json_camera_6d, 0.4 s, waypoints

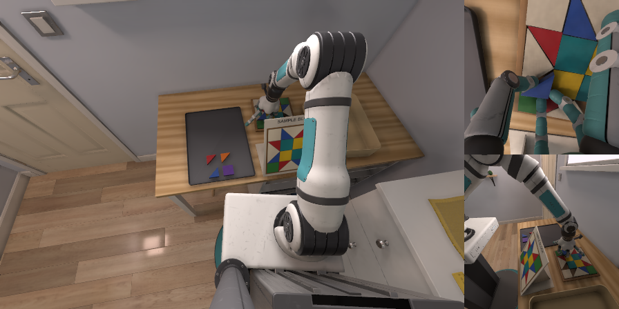R 169 -202 983, -9 39 92, 76 62 -19, 26, tips 0 -21 146, 109 -36 133, 13 17 146, -13 17 147, -107 -34 135. Base. Camera 818, 0 -46 -89
{"arm": {"position": [0.169, -0.202, 0.983], "rotation": [0.639, -0.685, 0.349, 0.764, 0.618, -0.187], "gripper": 0.026, "thumb": [0.000, -0.021, 0.146], "index": [0.109, -0.036, 0.133], "middle": [0.013, 0.017, 0.146], "ring": [-0.013, 0.017, 0.147], "little": [-0.107, -0.034, 0.135]}, "base": [0.000, 0.000, 0.000]}

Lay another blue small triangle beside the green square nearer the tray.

{"arm": {"position": [0.167, -0.203, 0.986], "rotation": [0.639, -0.684, 0.352, 0.769, 0.572, -0.286], "gripper": 0.024, "thumb": [0.000, -0.020, 0.145], "index": [0.109, -0.036, 0.133], "middle": [0.012, 0.016, 0.146], "ring": [-0.012, 0.017, 0.146], "little": [-0.108, -0.035, 0.133]}, "base": [0.000, 0.000, 0.000]}
